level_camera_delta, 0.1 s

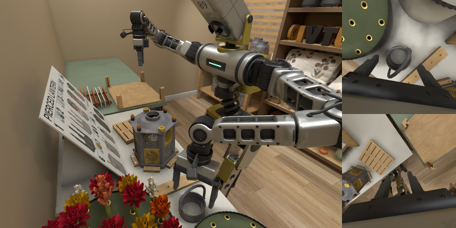R -157 233 987, 0 100 0, -1 0 100, 45. L 66 468 365, -7 99 -13, -84 1 54, 105. Base. Camera 546, 0 48 88, 100 0 0

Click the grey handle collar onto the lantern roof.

R500500500 L500532500500500500500
